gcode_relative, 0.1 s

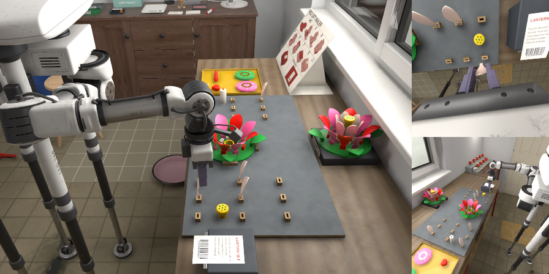R 583 -288 151, 1 0 -100, 13 -99 1, 25. Base. Camera 628 -945 733, -4 82 -57, 100 3 -3

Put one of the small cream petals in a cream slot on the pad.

G91 G1 X2.5 Y21.7 Z6.3 A0.4 B-0.3 C9.3 S21.8
